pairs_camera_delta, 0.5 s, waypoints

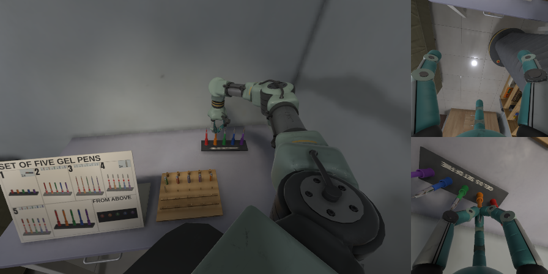R 57 -37 858, 0 74 67, -100 -4 4, 3, tips 0 -9 146, 8 5 146, -9 5 146. L -427 244 172, -1 74 67, 71 -47 52, 142, tips 0 82 147, 71 -41 147, -71 -41 147. Base. Head -45 42. Camera 666, 0 -74 -67

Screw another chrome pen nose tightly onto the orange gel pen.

R: position x=-1 y=-2 z=+2 rotation rx=+0.4 ry=-57.1 rz=-52.0 grip=-3 thumb thumb_x=-1 thumb_y=+14 thumb_z=-8 index index_x=-16 index_y=-9 index_z=-10 middle middle_x=+18 middle_y=-10 middle_z=-12 | L: position x=+0 y=+0 z=+0 | base forward=+0 left=+0 turn_left=+0.0
